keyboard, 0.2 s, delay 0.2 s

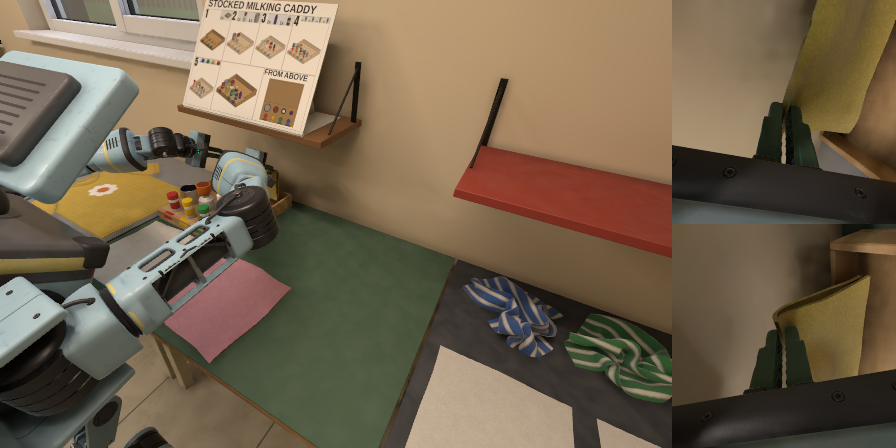R -201 459 956, 29 43 85, -22 90 -38, 6. L -379 456 1061, 60 43 67, -22 90 -38, 6. Base. Camera 607, 3 57 82, 100 -5 0

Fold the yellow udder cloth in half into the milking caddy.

R> a1 f7 s3 k2 j1 L> a1 f6 s3 k2 j1 z2
